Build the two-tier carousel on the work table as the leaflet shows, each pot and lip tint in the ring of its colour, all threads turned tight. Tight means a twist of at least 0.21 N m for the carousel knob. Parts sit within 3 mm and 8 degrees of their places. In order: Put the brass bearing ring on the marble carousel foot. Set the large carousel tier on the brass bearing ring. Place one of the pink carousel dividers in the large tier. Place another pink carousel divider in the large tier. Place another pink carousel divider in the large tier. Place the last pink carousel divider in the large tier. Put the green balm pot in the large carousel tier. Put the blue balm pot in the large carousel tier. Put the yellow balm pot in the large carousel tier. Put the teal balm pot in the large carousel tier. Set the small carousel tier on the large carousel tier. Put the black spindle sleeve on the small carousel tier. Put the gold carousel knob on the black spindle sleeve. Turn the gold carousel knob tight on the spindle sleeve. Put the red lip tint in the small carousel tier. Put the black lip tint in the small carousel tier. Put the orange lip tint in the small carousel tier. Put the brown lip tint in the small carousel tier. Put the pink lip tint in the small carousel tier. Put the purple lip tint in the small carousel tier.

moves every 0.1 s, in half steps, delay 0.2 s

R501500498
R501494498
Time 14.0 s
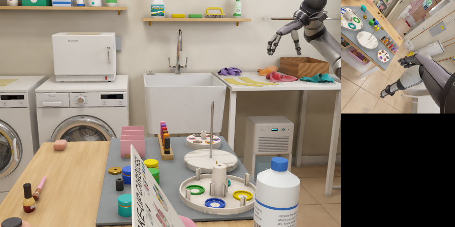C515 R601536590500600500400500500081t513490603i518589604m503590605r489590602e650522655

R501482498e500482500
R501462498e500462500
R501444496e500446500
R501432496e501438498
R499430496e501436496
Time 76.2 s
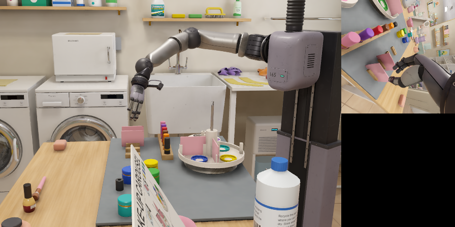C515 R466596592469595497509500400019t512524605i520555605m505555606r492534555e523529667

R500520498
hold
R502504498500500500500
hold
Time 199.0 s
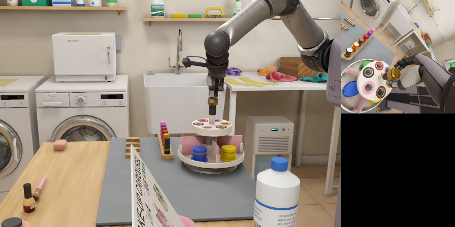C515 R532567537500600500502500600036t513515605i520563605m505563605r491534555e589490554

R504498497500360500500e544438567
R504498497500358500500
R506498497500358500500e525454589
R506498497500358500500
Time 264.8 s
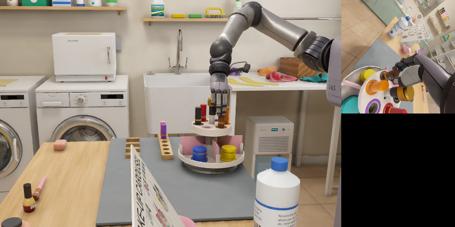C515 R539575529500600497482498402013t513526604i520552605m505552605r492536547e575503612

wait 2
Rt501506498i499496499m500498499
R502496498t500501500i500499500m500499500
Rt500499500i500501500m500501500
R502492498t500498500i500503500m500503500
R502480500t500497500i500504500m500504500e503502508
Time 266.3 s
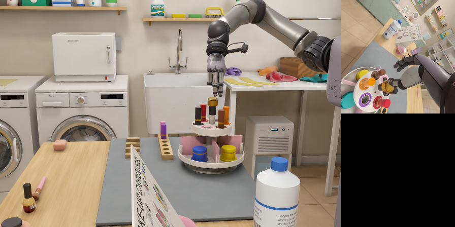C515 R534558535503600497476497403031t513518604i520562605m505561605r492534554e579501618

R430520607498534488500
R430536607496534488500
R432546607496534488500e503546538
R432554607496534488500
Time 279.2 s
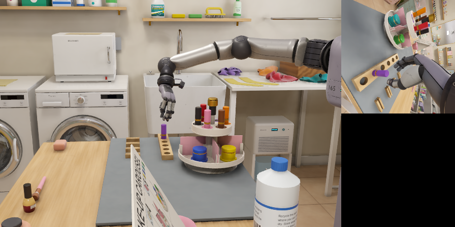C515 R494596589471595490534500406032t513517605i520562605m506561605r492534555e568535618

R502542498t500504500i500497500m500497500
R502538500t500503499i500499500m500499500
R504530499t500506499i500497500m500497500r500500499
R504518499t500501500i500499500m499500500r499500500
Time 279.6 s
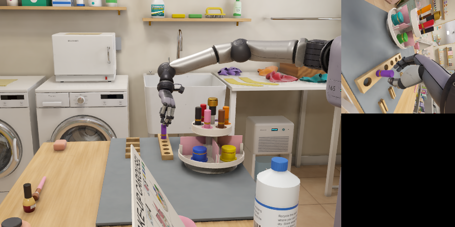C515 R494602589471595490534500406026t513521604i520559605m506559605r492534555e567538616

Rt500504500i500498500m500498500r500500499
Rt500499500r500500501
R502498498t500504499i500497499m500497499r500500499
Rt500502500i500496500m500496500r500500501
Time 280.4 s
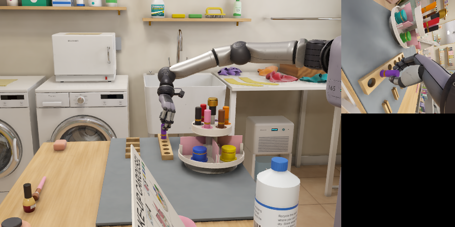C515 R494604589471595490534500406017t513525605i520554605m505554606r492534556e567539615

Rt500502500i500499500m500499500
Rt500508498i500499499m500496499r500500499
Rt501509498r500500497
R502490500t501507499
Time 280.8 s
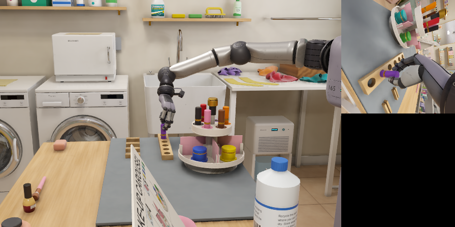C515 R494604589471595490534500406015t513525604i520552605m505554605r492534555e567539615

R502480500i499497499m500496499
R502466498t500507498i499496499r500500498
R506454497500498500500m500495498r500500498e508482517
R524444497500494500500t500508498r500500498
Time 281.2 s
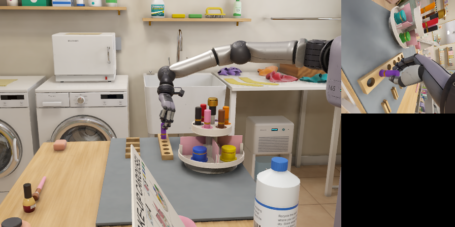C515 R494602589471595490534500406014t513526605i520552605m506554605r492534553e567538616

R544434496498488500500r500500498
R573428490498478500500r500500498
R596424480498470500500r500500498
R611422468500462498500t501509497r500501498
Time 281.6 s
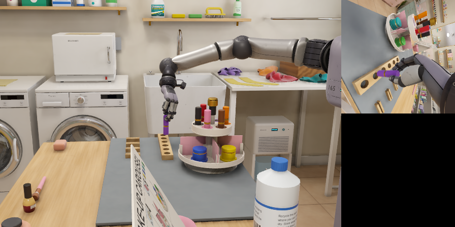C515 R501591588472595487541500409014t513526604i520552605m506553605r492534550e571532623

R615422455500458498500t501511497i499496499m499495498
R611424442500454498500i499495499m499494498
R605428429500452498500r500501499
R597432416500452498500
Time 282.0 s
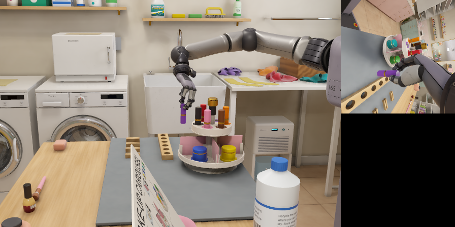C515 R519579581475595481560500420013t513527604i520552605m505553605r492535548e580527633

R587436403500452498500r500501499
R575440390500452498500e477472467
R562448382500452498500e464470448
R546460384500456498500e454474434
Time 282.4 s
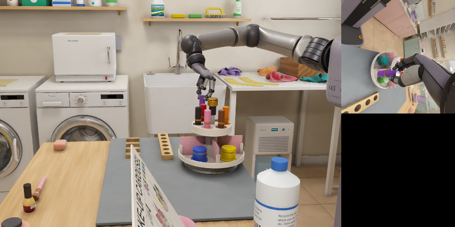C515 R531570568481595476577499436013t513527604i520552605m505553605r491536547e580523632

R533474392498462498500
R520496416498472498500
R512512442
R506516469500492500500
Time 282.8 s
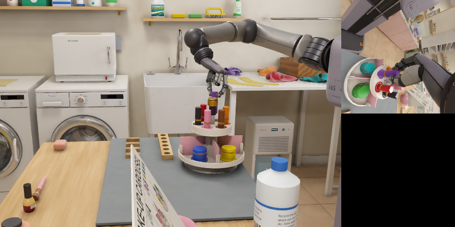C515 R537566551487595472589498454013t513527604i520552605m505553605r491536547e573519622

hold
hold
R502500498t500510497
hold
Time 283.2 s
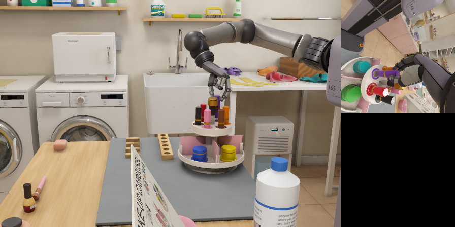C515 R537568547489595472590498457013t513527604i520552605m505553605r491536547e571519619

hold
R502502498
R502506500503500504500
R502510500505500505500
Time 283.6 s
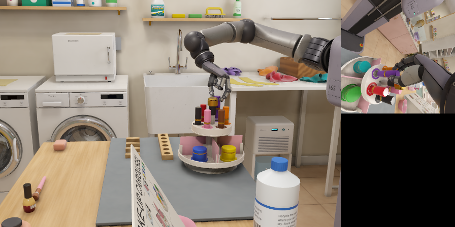C515 R537568547489595472590498457013t513527604i519552605m505553605r491536547e571519619

R502512500
R502512500
R502514500
R502514500
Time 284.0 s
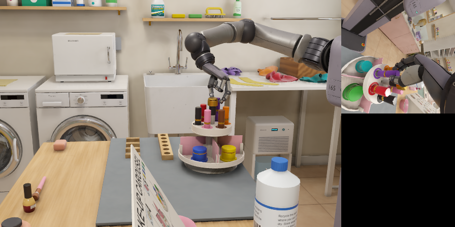C515 R537570547486595474591501457013t513527604i519552605m505553605r491536547e571519619

R502516500
R502498498
hold
hold
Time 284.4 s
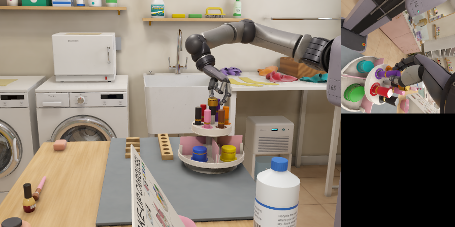C515 R537572548486595474590501457013t512527604i519551605m505553605r491536547e571520619

hold
hold
hold
R502496498
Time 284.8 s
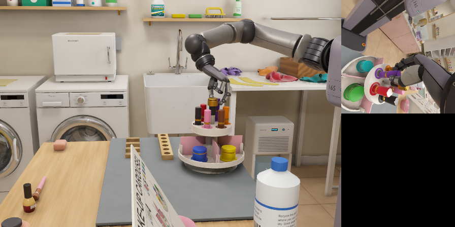C515 R537571547486595474591501457013t513527604i519551605m505553605r491536547e571519619

R502494498t499510497i500497499
R502492500
R502492500504500497500
R502492500505500495500
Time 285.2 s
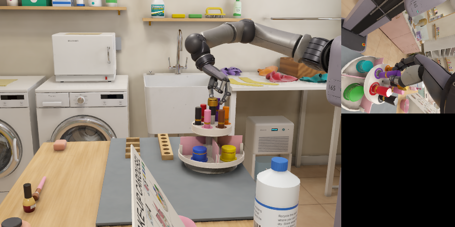C515 R537570547486596474591501457013t512527604i520551605m505553605r491536547e571519619

R502494500507500493500
hold
R502502500503500495500
R502508500
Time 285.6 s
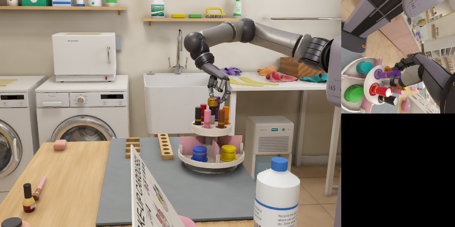C515 R537569548489597476591500457013t511527604i520551605m505553605r491536547e570518617

R502512500
R502514498
R504514497t502510497m500493497
R504516497
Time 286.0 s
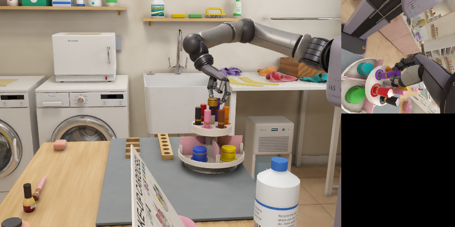C515 R537571548490597477590499457013t511527604i520551605m505553605r491536547e570519617

R502498498
hold
R500494498
hold
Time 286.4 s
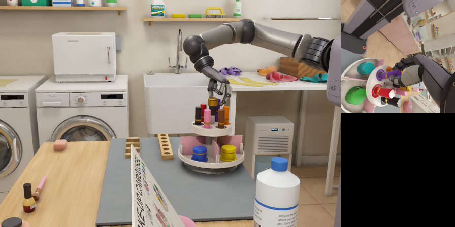C515 R537572548490597477590499457013t513527604i520551605m505553605r491536547e570519617

hold
hold
Rt501512497i499496499
R504502497t501518494i498493498m500491496
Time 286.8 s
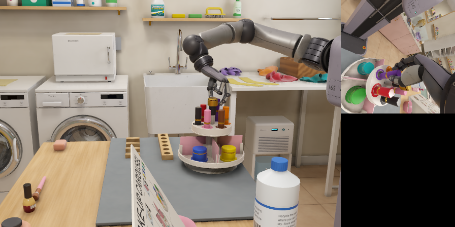C515 R537571548490597477591499457013t513527604i520551605m505553605r491536547e570519617

R504504497t501519493i498493497m500490496
R504506499i498491497m500489496
R502508500
hold
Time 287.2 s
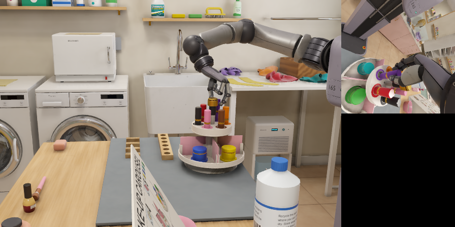C515 R537572548490597477590499457012t512527604i519551605m505553605r491536547e570519617

hold
hold
hold
hold
hold
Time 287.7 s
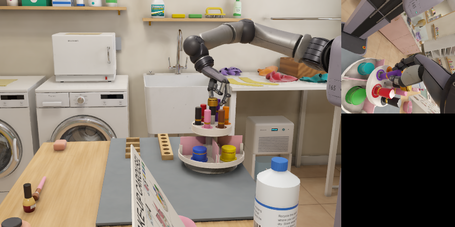C515 R538572548490597477591499457012t512527604i519550605m505552605r491536547e570519617

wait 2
R502502498
R501504496
R501502496
R497500496
R498502498
R500500500
